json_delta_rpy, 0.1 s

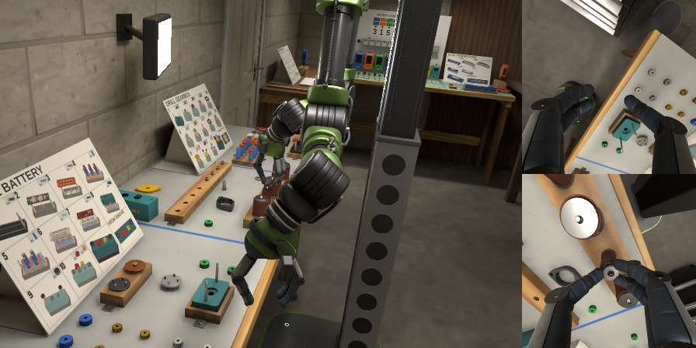R 239 89 112, -1 0 -100, -93 38 0, 12, tips 0 -15 145, 12 15 147, -12 13 146. L 98 723 153, 0 0 -100, 91 42 0, 43, tips 0 30 145, 12 -29 146, -12 -29 147. Base. Camera -19 1394 648, 20 -91 -36, -97 -24 8

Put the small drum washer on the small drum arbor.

{"right": {"position": {"x": 0.3, "y": 0.2, "z": -1.4}, "grip": 0.00}}
